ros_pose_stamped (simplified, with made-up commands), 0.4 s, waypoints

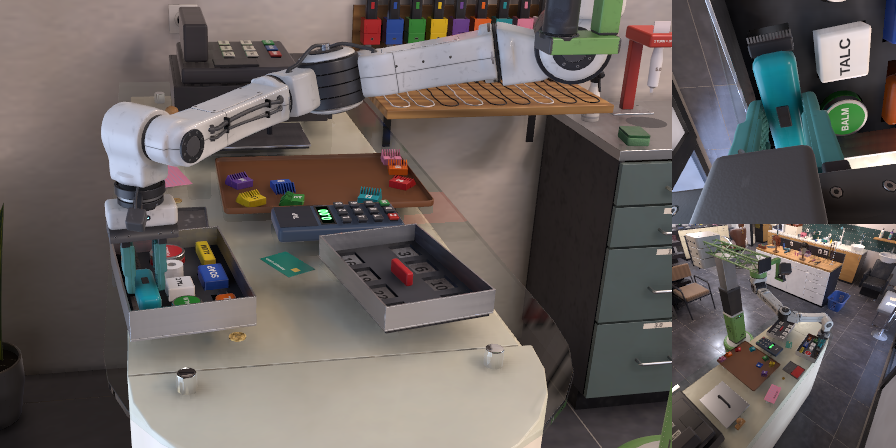R 983 79 1060, 0 0 -100, -99 -12 0, 32. Base. Camera 963 1312 1660, -19 -90 -38, -98 19 3
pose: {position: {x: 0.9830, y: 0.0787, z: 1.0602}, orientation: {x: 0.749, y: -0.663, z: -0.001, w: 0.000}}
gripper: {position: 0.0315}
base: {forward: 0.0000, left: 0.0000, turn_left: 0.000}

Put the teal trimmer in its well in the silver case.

pose: {position: {x: 0.9849, y: 0.0790, z: 1.0390}, orientation: {x: 0.749, y: -0.663, z: -0.001, w: 0.000}}
gripper: {position: 0.0264}
